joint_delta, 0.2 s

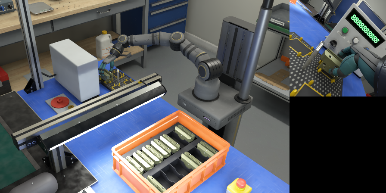R joints -79 -76 -111 59 -12 55 -69, 393 -465 55, 32 13 -94, 94 2 33, 37, tips 14 15 105, 18 65 105, 4 64 105. Torso joints 511. Base. Camera 1278 831 1051, -55 -59 -59, -75 66 3

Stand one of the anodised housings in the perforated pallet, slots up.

R502497499504498496497485t503531490i499481496m500488497 B500500500
